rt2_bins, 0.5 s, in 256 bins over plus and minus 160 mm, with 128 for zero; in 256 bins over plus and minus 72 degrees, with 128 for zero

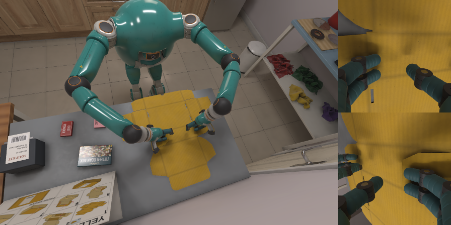R 634 -57 36, 1 70 -71, -1 -71 -70, 27, tips 0 -24 146, 12 20 145, -12 20 145. L 633 81 35, 0 -29 -96, 0 -96 29, 33, tips 0 24 146, 12 -27 148, -12 -27 148. Base. Camera 810 -226 798, -35 26 -90, 31 94 15

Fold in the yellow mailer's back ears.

0 128 128 128 128 128 128 190 128 128 128 128 131 129 128 130 129 128 200 132 112 128 128 193 128 128 128 128 131 128 128 131 128 128 128 128
